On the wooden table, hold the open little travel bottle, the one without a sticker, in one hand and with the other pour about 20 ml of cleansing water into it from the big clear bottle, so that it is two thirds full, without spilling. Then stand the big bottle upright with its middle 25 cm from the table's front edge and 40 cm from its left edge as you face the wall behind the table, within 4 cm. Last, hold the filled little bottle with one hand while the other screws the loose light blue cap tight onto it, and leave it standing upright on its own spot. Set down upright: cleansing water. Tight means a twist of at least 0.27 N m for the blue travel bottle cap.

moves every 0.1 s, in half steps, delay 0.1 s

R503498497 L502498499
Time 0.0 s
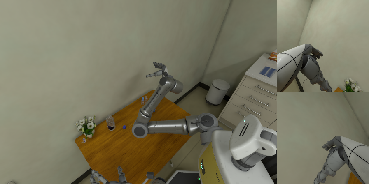C543 R524636453419525552548480585104t509490633i525612635m507613635r489613631e506693375 L467670304447541574583541537103t509510633i525388635m506387635r489387631e526740240

R503494497 L502496499
R502486499e502494496 L502488499e502490499
R503476500e502484496 L503476497e502478499
R504466499e502474496 L504464499e502466499
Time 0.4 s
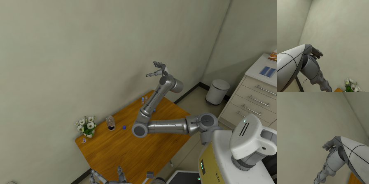C543 R524635453419525552548480585104t509490633i525612635m507613635r489613631e506692375 L467669305447541574583541537103t509510633i525388635m506387635r489387631e526739240

R504454499e500464497 L504454499e498458501
R503444497e499454498 L502446499e494450502
R503448497e499454498 L502448499e496452501
R502452499e500460497 L502452499e497456500
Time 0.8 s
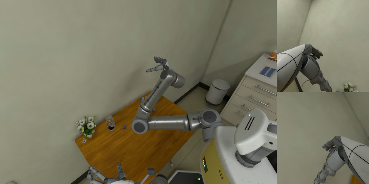C543 R524625453419525552548480585104t509490633i525612635m507613635r489613631e506682375 L467660305447541574583541537103t509510633i525388635m506387635r489387631e525730240

R502454499e500462497 L502454499e500458500
R502454499e502462496 L502454499e500458500
R503458497e502466496 L503458497e503460497
R503458497e502466496 L503458497e503460497
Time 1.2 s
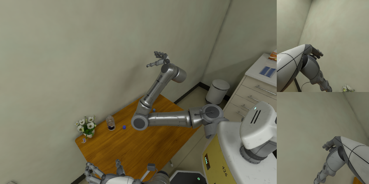C543 R524616453419525552548480585104t509490633i525612635m507613635r489613631e506673375 L467650305447541574583541537103t509510633i525388635m506387635r489387631e525720241

R504456499e502464496 L503458497e502460499
R503454500e500462497 L502454499e500458500
R502454499e502464496 L503456500e500458500
R503456497e502466496 L503456500e502460499
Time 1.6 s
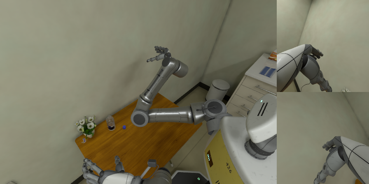C543 R524607453419525552548480585104t509490633i525612635m507613635r489613631e506663375 L467641304447541574583541537103t509510633i525388635m506387635r489387631e525711240

R503456497e502464496 L503456497e502458499
R503456497e502464496 L503456497e502458499
R503458497e500466494 L503458497e503460497
R504456499e502464496 L502458499e502460499
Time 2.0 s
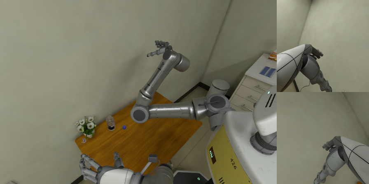C543 R524596453419525552548480585104t509490633i525612635m507613635r489613631e506654375 L467631305447541574583541537103t509510633i525388635m506387635r489387631e525702240

R503458500e502466496 L502458499e502460499
R502462499e503472495 L502462499e506464498
R503474497e503484492 L503474497e512474495
R503486497 L504486499e507486496
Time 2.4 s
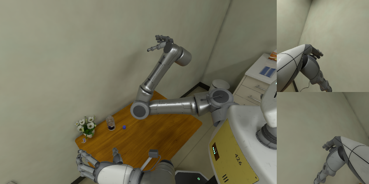C543 R524588453419525552548480585104t509490633i525612635m507613635r489613631e506646375 L467623305447541574583541537103t509510633i525388635m506387635r489387631e525693240

R503494497
L502498499
hold
hold
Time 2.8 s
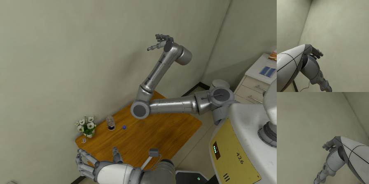C543 R524588453419525552548480585104t509490633i525612635m507613635r489613631e506645375 L467622305447541574583541537103t509510633i525388635m506387635r489387631e526692240

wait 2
Lr500511501
Lr499545493
Li501500500r499563468
Lr500553443
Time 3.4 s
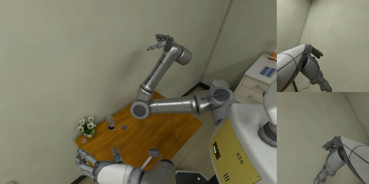C543 R524588453419525552548480585104t509490633i525612635m507613635r489613631e506645375 L467622305447541574583541537103t509510633i525388635m506387635r488419629e526692240

Lr500524450
Lr501504473
hold
hold
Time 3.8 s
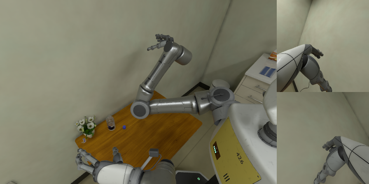C543 R524588453419525552548480585104t509490633i525612635m507613635r489613631e506645375 L467622305447541574583541537103t509510633i526388635m506387635r488457572e526692240

L501500504500502500500
L500508524497508500500
L499522559492520499500e497498497
L500542598487534501500e495494494
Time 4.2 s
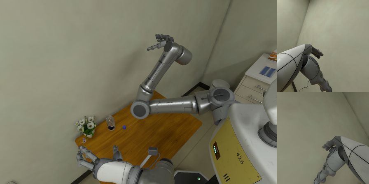C543 R524587453419525552548480585104t509490633i525612635m507613635r489613631e506645375 L467624309450543575585542532103t509510633i526388635m506387635r489457572e526692240

L504566629485546498500e495494494
L515592651486556493500e493492495
L530618662488562489500e493492492
L543646659493566482500e492490491
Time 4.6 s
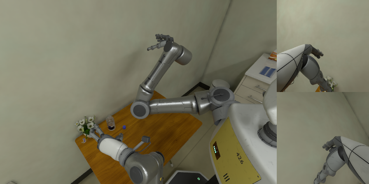C543 R524588453419525552548480585104t509490633i525612635m507613635r489613631e506644375 L469641338480553583591541496103t509510633i526388635m506387635r489457572e525690240

L553666640499564474500e491490489
L556680613505556469500e489488488
L548684580511544464500e489488488
L531682545514530461500e491486487
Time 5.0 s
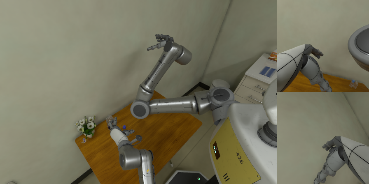C543 R524588453419525552548480585104t509490633i525612635m507613635r489613631e506644375 L482677367527552581587524456103t509510633i526388635m506387635r489457572e523688239

L509676511514514461500e489486488
L487664479515498466500e488486486
L466650455513486473500
L452630439511478480500
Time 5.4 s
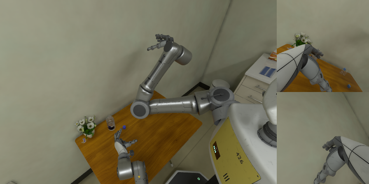C543 R524588453419525552548480585104t509490633i525612635m507613635r489613631e506644375 L484709370545535582586508450103t509510633i526388635m506387635r489457572e522686236

L444608430507476486500e492488494
L447586430503476492500e489484494
L455562439502478496500e492490497
L469540455502484499500e499498498
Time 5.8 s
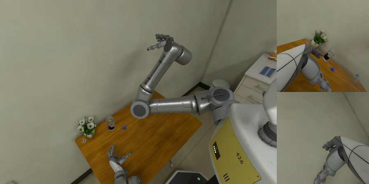C543 R524587453419525552548480585104t509490633i525612635m507613635r489613631e506644375 L471734355532524591594500467103t509510633i526388635m506387635r489457572e520684234

L485518476500490500500e498498501
L496504493498496501500e498498504
L502498499e498498504
Le498498504
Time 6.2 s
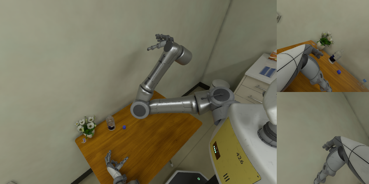C543 R524587453419525552548480585104t509490633i525612635m507613635r489613631e506644375 L468738351527524593596500472103t509510633i526388635m506387635r489457572e520684233

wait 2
R506498500
R507498505503504500500
R508498509504506502500e509530511
R511498512507508502500e516542521
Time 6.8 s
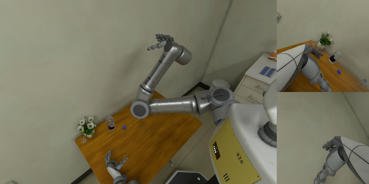C543 R525588454419525553549479585104t509490633i525612635m507613635r489613631e506645375 L468738351527524593596500472103t509510633i526388635m506387635r489457572e520684233

R514500517508510501500e519552528
R514498519511512501500e525558531
R514496519514514501500e533566538
R516496521517514501500e542574543
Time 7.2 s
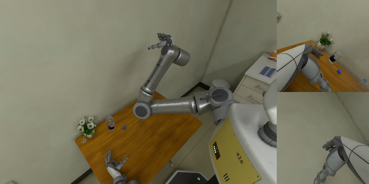C543 R527588458423521560555474579104t509490633i525612635m507613635r489613631e510654382 L468738351527524593596500472103t509510633i526388635m506387635r489457572e520684233

R513496521520512501500e552580547
R511494519523512502500e560584551
R509494516525510502500e573586556
R502494511528506499500e585586558
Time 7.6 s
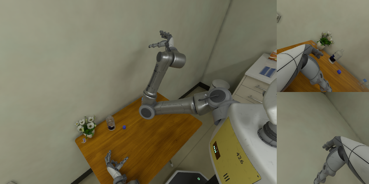C543 R529587463430512570563464569104t509490633i525612635m507613635r489613631e520669393 L468738351527524593596500472103t509510633i526388635m506387635r489457572e520684233

R497496505530502498500e598584558
R490500501531498496500e609580558
R482504495533494495500e621574559
R472512490533488492500e631566558
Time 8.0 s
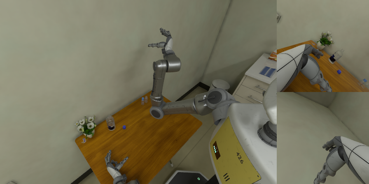C543 R528586465432498573564449558104t509490633i525612635m506613635r489613631e540686406 L468738351527524593596500472103t509510633i526388635m506387635r489457572e520684233

R464522483530482489500e641554555
R459534480528476486500e647542552
R455548476525470483500e653528550
R454566474520466480500e657514546
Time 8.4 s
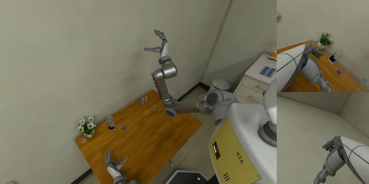C543 R521589463425489565555435552104t509490633i525612635m506613635r489613631e570697418 L468738351527524593596500472103t509510633i526388635m506387635r489457572e520684233

R454582471513464478500e657500540
R457598472505462475500e653486536
R463616476496460471500e650474531
R474632483488460468500e644464525
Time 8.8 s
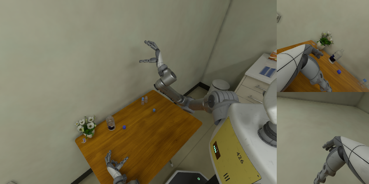C543 R509608456409497541527421555104t509490633i525612635m506613635r489613631e603698427 L468738351527524593596500472103t509510633i526388635m506387635r489457572e520684233

R488646489478464466500e636454519
R503654495471468464500e627446514
R520656499464472465500e618440511
R534654502460478466500e609434509
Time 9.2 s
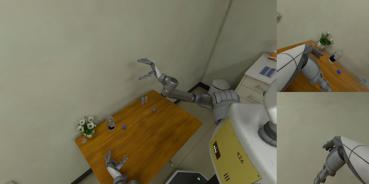C543 R505640452404523514492428569104t509490633i525612635m506613635r489613631e632690430 L468738351527524593596500472103t509510633i526388635m506387635r489457572e520684233

R548644506458484467500e594430508
R558634505460488469500e585430506
R564618503462494472500e573430505
R568604502464498473500e561432503
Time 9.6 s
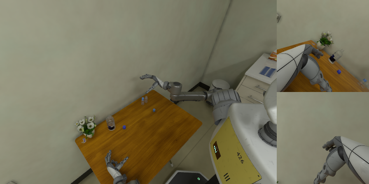C543 R513670453410544493470452583104t509490633i525612635m506613635r489613631e653677430 L468738351527524593596500472103t509510633i526388635m506387635r489457572e520684233

R568592502466500476500e552438502
R565578502472502480500e542442503
R558562500476502484500e532450504
R550548499480502486500e524458503
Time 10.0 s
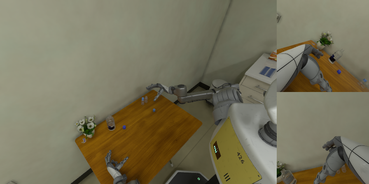C543 R529694453420555477463484592104t509490633i525612635m506613635r489613631e665665429 L468738351527524593596500472103t509510633i526388635m506387635r489457572e520684233

R541536499484502488500e518466503
R530524498489502491500e511474504
R517512498493502495500e505484503
R507504499e501492504
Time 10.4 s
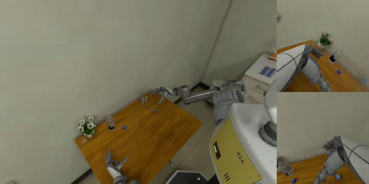C543 R538703452424559471464499593104t509490633i525612635m506613635r489613631e670658429 L468738351527524593596500472103t509510633i526388635m506387635r489457572e520684233

hold
hold
hold
hold
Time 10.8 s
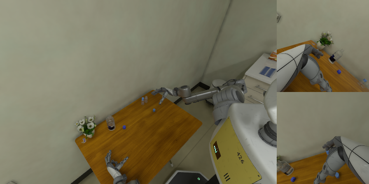C543 R538704453424559471464500593104t509490633i525612635m506613635r489613631e670657429 L468738351527524593596500472103t509510633i526388635m506387635r489457572e520684233

R503496497
hold
R503496497
R503496497
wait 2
R501506510t500501500i500499500m500499500r500499500 Lt500497501i500502501m500501500
R501516526t501504501i500495501m500495500r500495500 Lt501493501i500506501m500505500
